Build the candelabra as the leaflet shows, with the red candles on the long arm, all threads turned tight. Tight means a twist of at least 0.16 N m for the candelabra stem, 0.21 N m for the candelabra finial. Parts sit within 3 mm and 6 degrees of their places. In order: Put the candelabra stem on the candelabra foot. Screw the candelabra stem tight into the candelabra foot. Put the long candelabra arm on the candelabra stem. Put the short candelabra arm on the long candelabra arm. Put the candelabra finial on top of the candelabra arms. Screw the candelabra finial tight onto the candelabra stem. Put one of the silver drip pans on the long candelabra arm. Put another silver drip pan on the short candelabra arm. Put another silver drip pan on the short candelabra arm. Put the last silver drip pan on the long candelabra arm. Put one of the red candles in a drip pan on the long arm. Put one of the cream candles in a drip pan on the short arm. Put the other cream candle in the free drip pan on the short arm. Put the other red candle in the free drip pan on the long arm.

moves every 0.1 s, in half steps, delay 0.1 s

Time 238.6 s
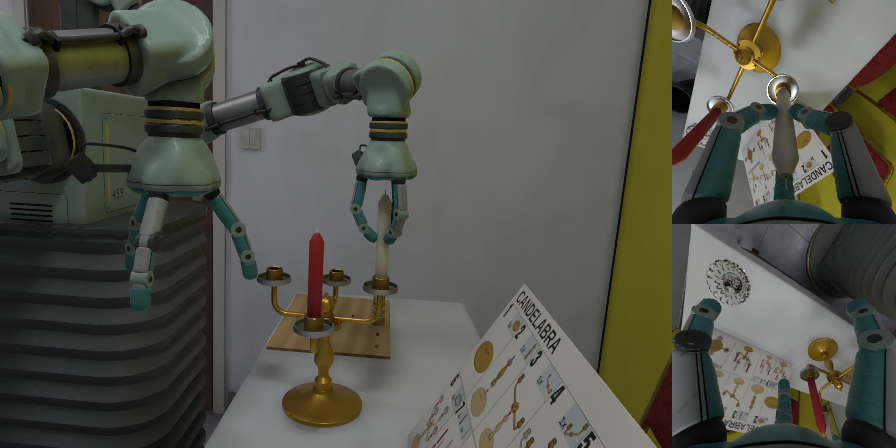C510 R457540383500600500511500599142t500418647i571541647m429541647e413498331 L521539447502600501557498582016t500516647i514491647m487493646e485478509

L496504502
L496512502
L496518504
L498518504
L498512504
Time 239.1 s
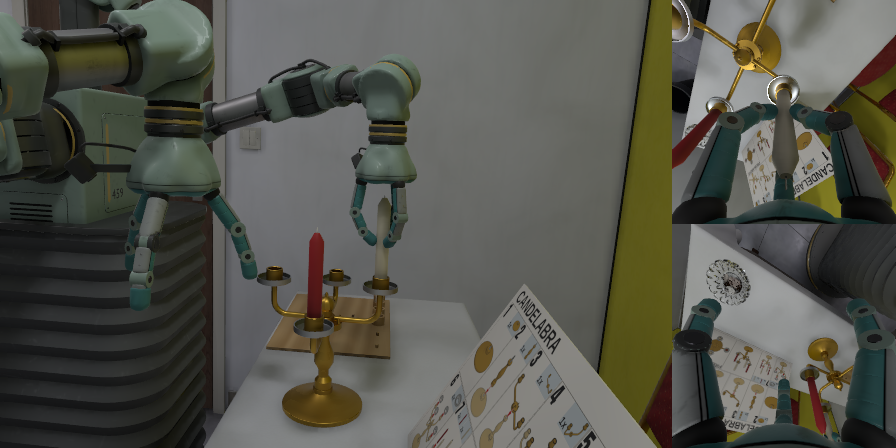C510 R457540383500600500511500599142t500418647i571541647m429541647e413498331 L520540447502600501557498582016t500516647i514491647m487493646e485479509

hold
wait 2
Lt501491496i491507495m506505496
L498496502t500497499i497503499m502502499
L498494502t500501500i501500500m499500500
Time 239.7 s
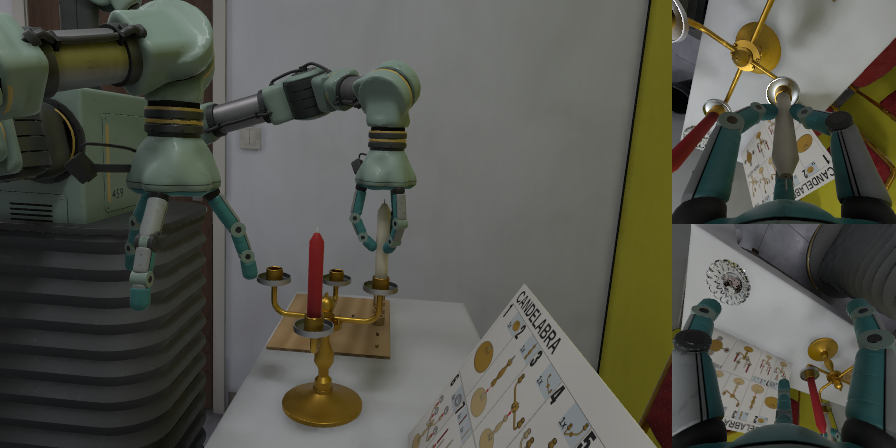C510 R457540383500600500511500599142t500418647i571541647m429541647e413498331 L521542447502600501557498582016t500516647i514491647m486492646e486480509

L496490502t500502500i502499500m498499500
L496468502t500503500i503499500m497498500
L496442502t500504500i504498500m497498500
L498410502t500509500i508496500m493495500
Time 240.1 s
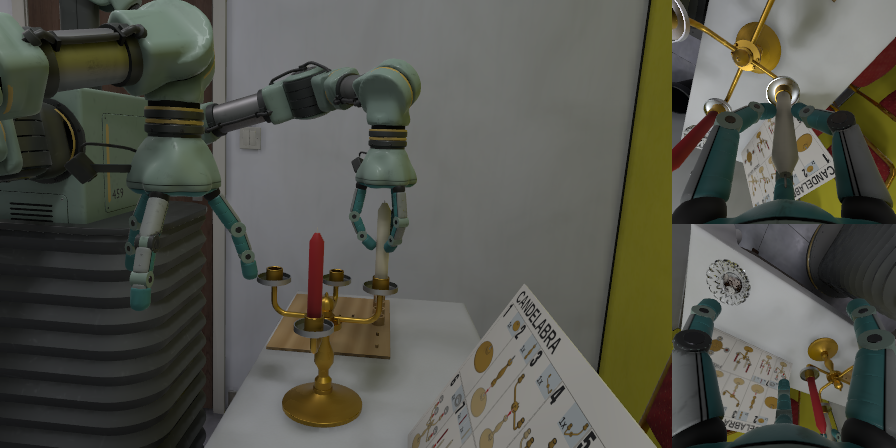C510 R457540383500600500511500599142t500418647i571541647m429541647e413498331 L521540447502600501557498582022t500519647i516490647m484491646e485477509

L496386504
L498378508m495497500
L497386518t500501499
L502420546500502500500
